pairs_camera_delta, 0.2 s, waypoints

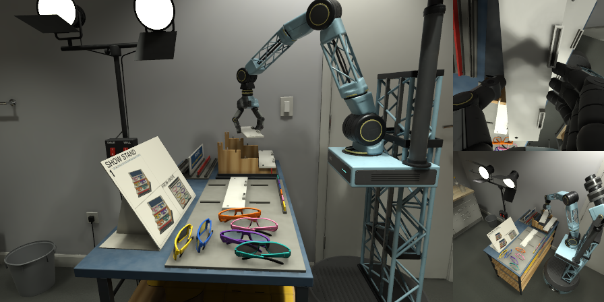R 119 -119 1524, 5 98 21, 99 -7 9, 77, tips 0 -52 176, 30 48 178, 0 48 178, -30 47 178. Base. Camera 452, -3 -98 -22

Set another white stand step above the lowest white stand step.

position x=+13 y=+30 z=+34 rotation rx=+0.9 ry=+9.1 rz=+1.8 grip=-15 thumb thumb_x=+0 thumb_y=+31 thumb_z=-6 index index_x=+0 index_y=-17 index_z=-2 middle middle_x=+0 middle_y=-17 middle_z=-2 ring ring_x=+0 ring_y=-17 ring_z=-2 | base forward=+0 left=+0 turn_left=+0.0
